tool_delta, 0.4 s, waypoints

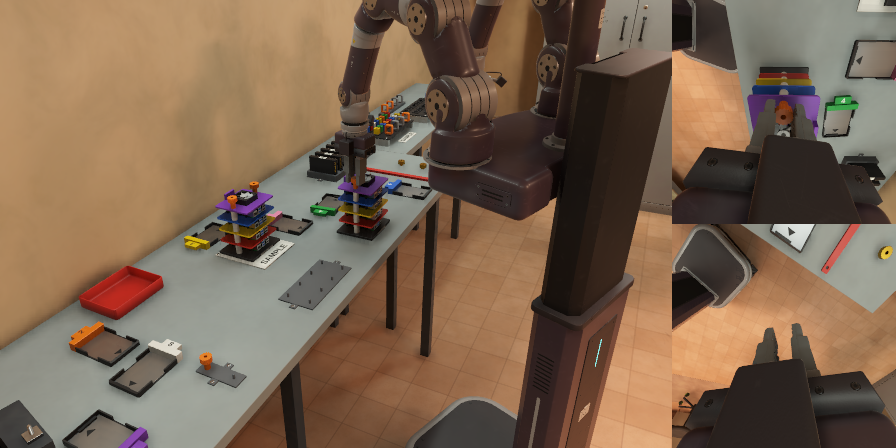R 362 537 1579, 0 100 0, -20 0 98, 21. L 29 584 1344, -1 100 0, -79 0 62, 23. Base. Camera 1604, -2 47 88, 100 4 0

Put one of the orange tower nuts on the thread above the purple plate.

R499501500 L500500500500500548497 B500500500
